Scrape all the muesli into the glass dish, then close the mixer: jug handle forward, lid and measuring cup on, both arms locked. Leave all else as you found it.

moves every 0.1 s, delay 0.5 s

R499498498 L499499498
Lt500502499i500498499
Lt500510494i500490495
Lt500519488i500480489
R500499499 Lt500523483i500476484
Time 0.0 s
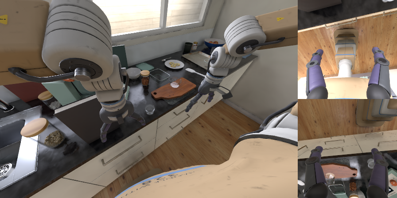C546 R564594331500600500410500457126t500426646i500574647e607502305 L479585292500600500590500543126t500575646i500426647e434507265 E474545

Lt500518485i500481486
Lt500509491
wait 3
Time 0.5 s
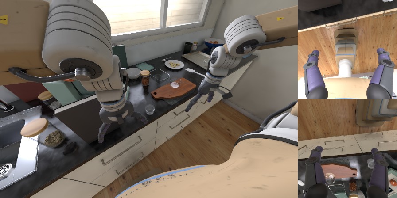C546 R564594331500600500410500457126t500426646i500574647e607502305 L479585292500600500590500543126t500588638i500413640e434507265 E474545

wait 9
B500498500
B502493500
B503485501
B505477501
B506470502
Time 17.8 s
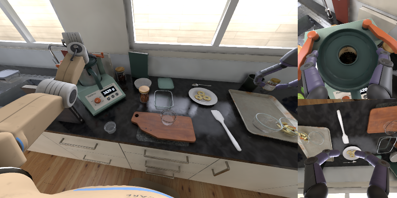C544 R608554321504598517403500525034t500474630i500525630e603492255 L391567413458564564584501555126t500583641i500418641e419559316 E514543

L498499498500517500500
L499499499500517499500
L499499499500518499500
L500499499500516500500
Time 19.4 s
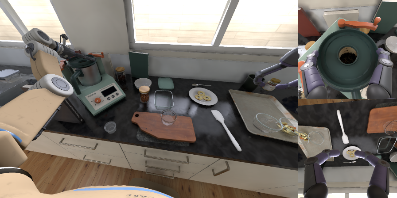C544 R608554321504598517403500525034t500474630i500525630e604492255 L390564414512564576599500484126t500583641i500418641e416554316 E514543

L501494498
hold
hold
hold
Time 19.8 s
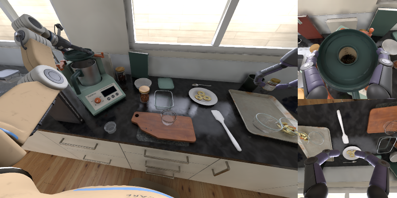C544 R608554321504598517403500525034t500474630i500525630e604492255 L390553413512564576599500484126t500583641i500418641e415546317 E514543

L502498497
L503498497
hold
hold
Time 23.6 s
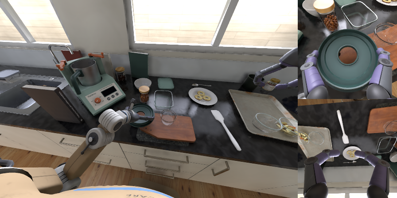C544 R608554321504598517403500525034t500474630i500525630e603492256 L488615342536564567588500453126t500583641i500418641e424612261 E514543

Lt500501499i500499499
Lt500503498i500497498
L499500499500500500500t500504497i500496497
Lt500512490i500488492
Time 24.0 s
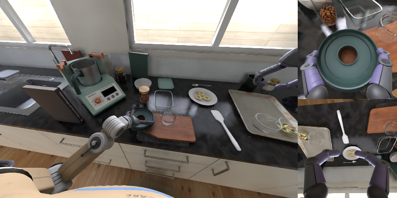C544 R608554321504598517403500525034t500474630i500525630e603493256 L488626342537564567588500453126t500583641i500418641e419611260 E514543

Lt500511491i500488492
Lt500507495i500492496
Lt500501499i500498499
L500499499
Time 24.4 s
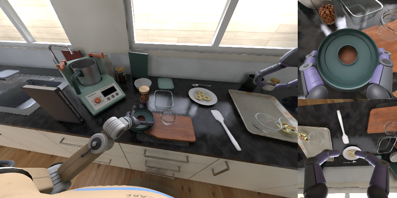C544 R608554321504598517403500525034t500474630i500525630e603493256 L488627342537564568588500452126t500585639i500415639e418611260 E514543

hold
hold
hold
hold
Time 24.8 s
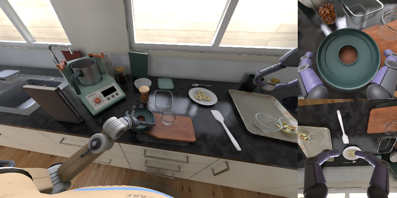C544 R608554321504598517403500525034t500474630i500525630e603492256 L488627342537564568588500452126t500597630i500404632e418611260 E514543

L499499499
hold
L499499499
L499499499
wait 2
L500485499
L500471500t500497503i500505503
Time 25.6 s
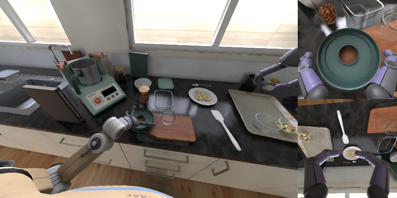C544 R608554321504598517403500525034t500474630i500525630e603492256 L488627342537564568588500452126t500596631i500404633e418611260 E514543

L500463508500498499500
L498463518499495499500t500497503i500505503
L493472532499489498500t500496503i500503502
L488482544500485496500t500497502i500504502
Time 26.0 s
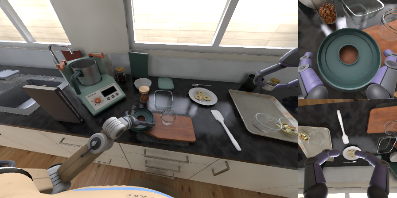C544 R608554321504598517403500525034t500474630i500525630e603492256 L488627342536564568588500452126t500596631i500404633e418611259 E514543

L480484549502482495500t500492504i500512506
L477480547503482495500t500499500i500504502
L473474541505482494500t500496503i500509505
L470469536507483493500t500503499i500494497
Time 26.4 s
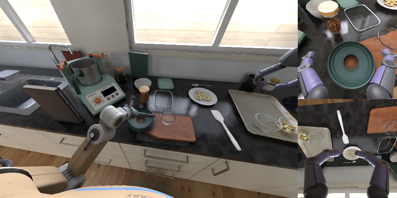C544 R608554321504598517403500525034t500474630i500525630e603492256 L488614346535564568589499455126t500593634i500409635e429612262 E514543

L467468532509484493500t500501500i500501501
L465469529510484494500t500503499i500493497
L464473525511485495500i500496498e464466526
L463476523512485497500e462459525
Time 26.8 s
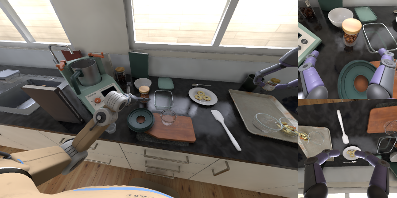C544 R608554321504598517403500525034t500474630i500525630e603492255 L479605367520561577598493481126t500587637i500417640e425605280 E514543

L460476518511486501500e468458522
L457473516510487504500
L457475516508488507500
L457477518505487509500
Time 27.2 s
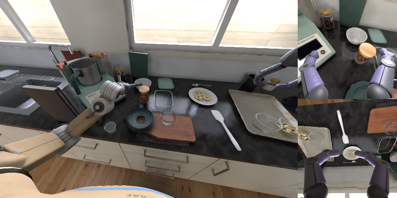C544 R608554321504598517403500525034t500474630i500525630e603492255 L467594380508551586599485500126t500589637i500415639e416596292 E514543

L462484517502485509500
L468491515499483508500
L473495509497482507500
L479497502495482506500
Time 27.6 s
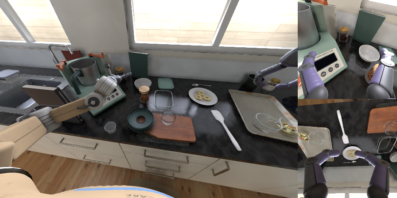C544 R608554321504598517403500525034t500474630i500525630e603492255 L447582390487534593597484520126t500590636i500411637e402578301 E514543

L485496496497482503500
L489494493499483501500
L493493493500487500500
L497495495500491499500
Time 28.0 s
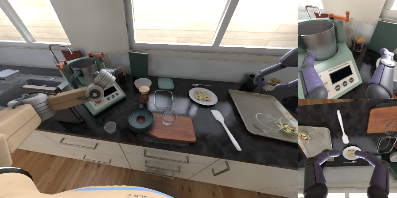C544 R608554321504598517403500525034t500474630i500525630e603492255 L431577398462530588591495541126t500590637i500411637e400566307 E514543

L498496496
hold
hold
hold
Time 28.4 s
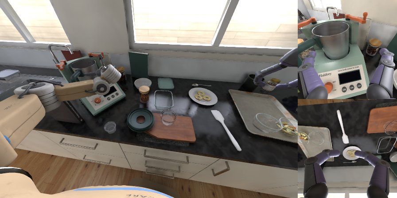C544 R608554321504598517403500525034t500474630i500525630e603492255 L424576396441530575579501562126t500590637i500411637e406558312 E514543

L496510498503500503500
L492522498505500505500
L487530499507500506500
L485530500508500507500e509510500
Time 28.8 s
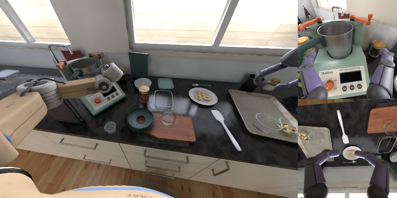C544 R608554321504598517403500525034t500474630i500525630e603492255 L423575395437531571575500566126t500590637i500411637e408557313 E514543

L481526503506500506500e510517498
L478519506504500503500e505524494
L475514508e500527491
L474510509e498526489
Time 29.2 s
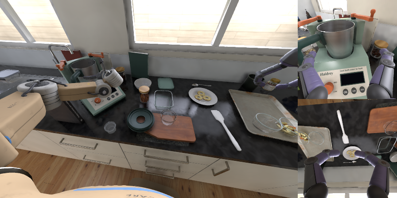C544 R608554321504598517403500525034t500474630i500525630e603492255 L421580395436526572575500567126t500590637i500411637e408557313 E514543

L475506510500500501500e498520490
L478504510e500516492
L482503510e502513494
L485502509e503510496
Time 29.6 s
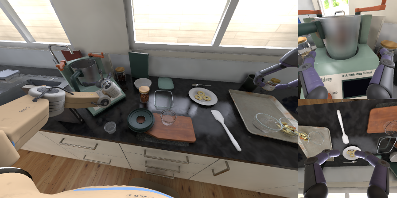C544 R608554321504598517403500525034t500474630i500525630e603492255 L413591398434515574575500567126t500590637i500411637e410563312 E514543

L486500509e504508498
L485500509e506507499
L486500509e507505500
L489500507e508504501
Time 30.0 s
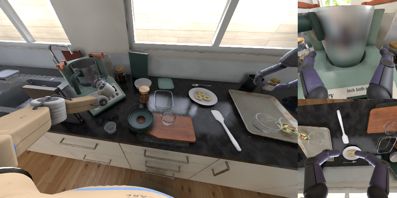C544 R608554321504598517403500525034t500474630i500525630e604492255 L402595403433514573574500567126t500590637i500411637e409571308 E514543

L494499504
hold
hold
Lt500493505i500505504
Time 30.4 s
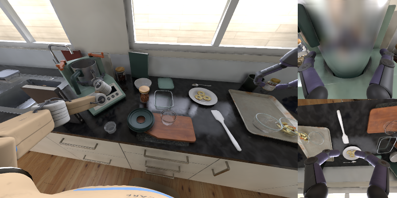C544 R608554321504598517403500525034t500474630i500525630e603492255 L396596408433514573574501567126t500590637i500411637e410575307 E514543

hold
Lt500493505i500506504
Lt500494503i500507504
Lt500495503i500507504
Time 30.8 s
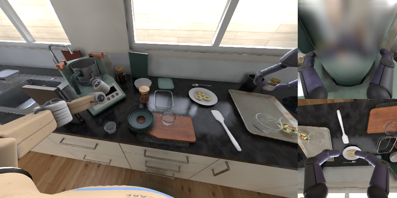C544 R608554321504598517403500525034t500474630i500525630e603492255 L393597410434514574574501567126t500590637i500411637e411575307 E514543

Lt500496502i500506503
Li500505503
Lt500497502i500505503
Lt500497501i500508503
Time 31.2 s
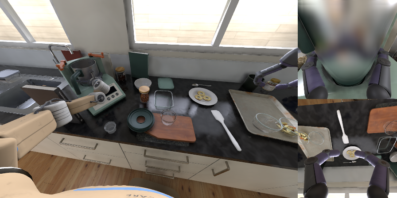C544 R608554321504598517403500525034t500474630i500525630e603492255 L393597410434514574574501567126t500583642i500416641e411575307 E514543

L500498498t500485505i500525507
Lt500473506i500543507
Lt500470506i500547506
Lt500467507i500549506
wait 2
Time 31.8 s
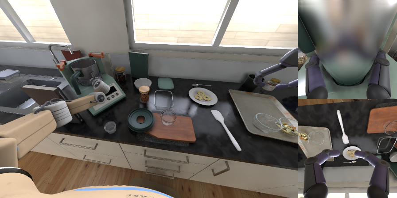C544 R608554321504598517403500525034t500474630i500525630e603492255 L393596410434514574574501567126t500578644i500423645e411575307 E514543

L500487499
L500476499
L500465499
L501461497
L501458496501500500500
L501462497
L503465496e496486505
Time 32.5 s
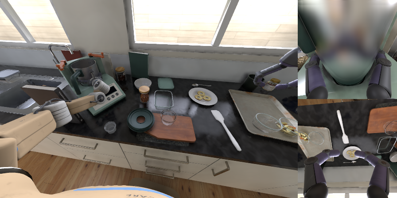C544 R608554321504598517403500525034t500474630i500525630e603492255 L394596410434514574574501567126t500576645i500425646e411575307 E514543

L506466494e496485505
L515470487e498485505
L523472480e501482507
L528476476e503477507
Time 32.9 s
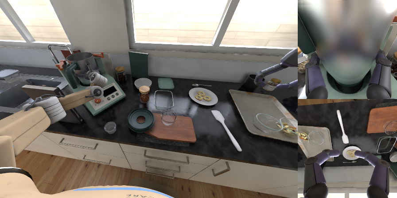C544 R608554321504598517403500525034t500474630i500525630e604492254 L393582410434514574575500567126t500576645i500425646e406570307 E514543

L526479477e504472509
L521483481
L515487486500499500500
L509492491
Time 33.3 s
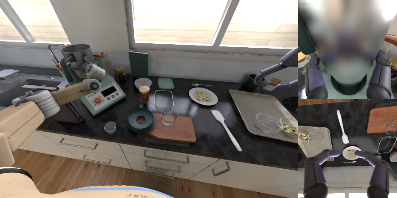C544 R608554321504598517403500525034t500474630i500525630e604492254 L396570407434514574575500567126t500576645i500425646e403564308 E514543

hold
hold
hold
L502495496
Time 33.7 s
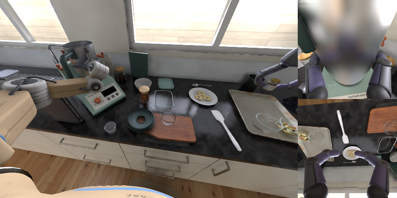C544 R608554321504598517403500525034t500474630i500525630e604492254 L405564400434514574575500566126t500576645i500425646e402552311 E514543

R502501497 L502495496499500501500
R504511495499499500500e502503502
R506523493498497500500e507505500
R508535491497496500500e513511500
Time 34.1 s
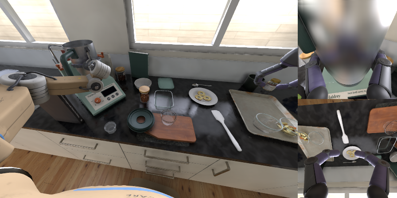C544 R608554321504598517403500525034t500474630i500525630e604492254 L407562398434514574574499567126t500576645i500425646e403549312 E514543

R510543489497495501500e517517504
R511547489497495501500
R512548489496495501500
R512550489496494500500
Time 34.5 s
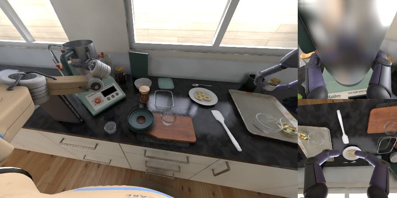C544 R609556320504599516403500524034t500474630i500525630e605493254 L407562398434515574574500567126t500576645i500425646e403549312 E514543

R511549489496494500500 Li500547506
R511549488497494501500
R512548488497495501500e512534510
R511545489497495500500e509533510
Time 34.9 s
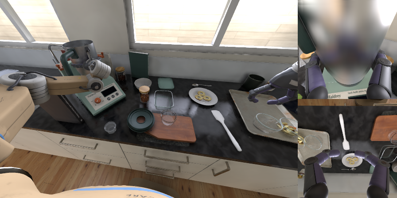C544 R612573317503599512402501518034t500474630i500525630e613498253 L408562398434515574574500567126t500576645i500425646e403549312 E514543

R510540490497495500500e506532510
R508530493498496500500
R506520494499498500500
R502509496
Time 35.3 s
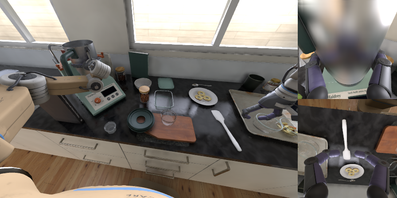C544 R616592314502600506401501510034t500474630i500525630e619509255 L407562398434515574574500567126t500576645i500425646e403549312 E514543

hold
R500499498
hold
hold
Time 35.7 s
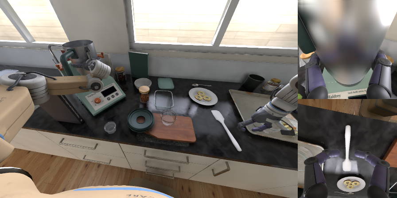C544 R621612310501600500400501502034t500474630i500525630e623521258 L407562398434515574574500567126t500576645i500425646e403549312 E514543

hold
R501498498
hold
hold
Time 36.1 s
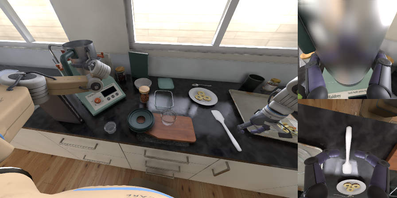C544 R621615309501600500400501502034t500474630i500525630e623523258 L407562398434515574574500567126t500576645i500425646e403549312 E514543

R501499498
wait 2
R499511498
R499523498500500501500e499522508
R499529498 Lt500466507i500546506
R499531498
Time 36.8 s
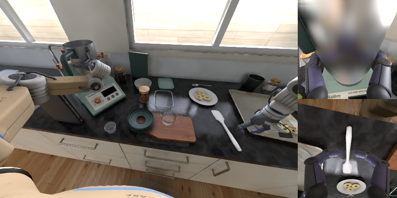C544 R621614309501600500400501502034t500474630i500525630e623523258 L407562398434515574574500567126t500576645i500425646e403549312 E514543

R498531499
R498530498e496524508
R499526498e496523507
R500520498500500500500
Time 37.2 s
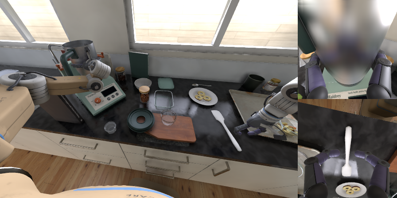C544 R621621310500600500400500502034t500474630i500525630e623527259 L407563398434515574574500567126t500576645i500425645e403549312 E514543

R500511498
R500502498
hold
hold
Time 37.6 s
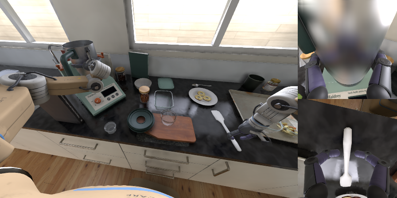C544 R620633310500600500400500501034t500474630i500525630e623536261 L407563398434515574574500567126t500576645i500425645e403549312 E514543

hold
R501501498
R501503498
R500505498
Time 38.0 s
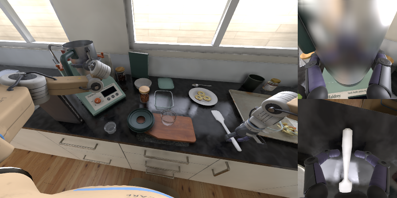C544 R620639310500600499400500501034t500474630i500525630e622541262 L407563398434515574574500567126t500576645i500425645e403549312 E514543

R500505498
R500504498501500500500
R500498498500500500500 L502496496
R501498498i500500501
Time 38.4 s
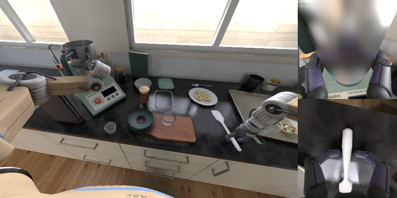C544 R620640310500600500400500501034t500474630i500525630e622541262 L407563398434515574574500567126t500576645i500425645e403549312 E514543

L502496497
hold
hold
hold
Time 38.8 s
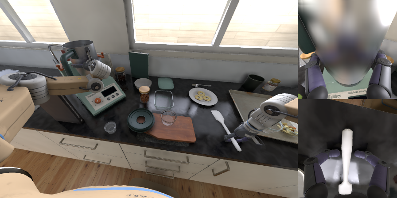C544 R620641310500600500400500501034t500474630i500525630e622542263 L407563398434515574574500567126t500576645i500425645e403549312 E514543

R501499497501500500500t500505500i500495500
hold
R500500498i500495500
Rt500503500i500495500
R500500498i500495500
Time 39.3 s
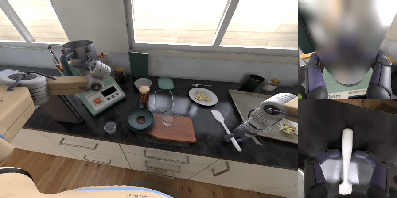C544 R620641310500600499400500501034t500474630i500525630e622542263 L407563398434515574574500567126t500576645i500425645e403549312 E514543

Rt500502500i500495500
Rt500498500i500498500
Rt500504498i500491496
Rt500511494i500483490
